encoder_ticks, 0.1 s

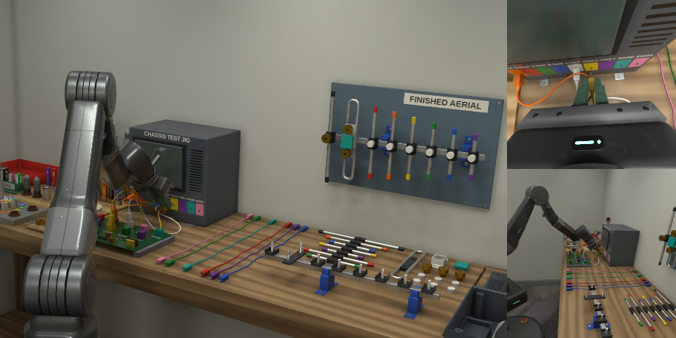R joints -75 45 81 -52 25 -107, 346 640 64, 47 48 -74, 71 -70 0, 12. Torso joints 320. Base. Camera 99 -1245 644, 26 94 -24, 97 -25 4
1193,2560,2971,1453,2328,826,12,320,0,0,2048

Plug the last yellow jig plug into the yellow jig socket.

1195,2563,2967,1459,2327,816,0,320,0,0,2048
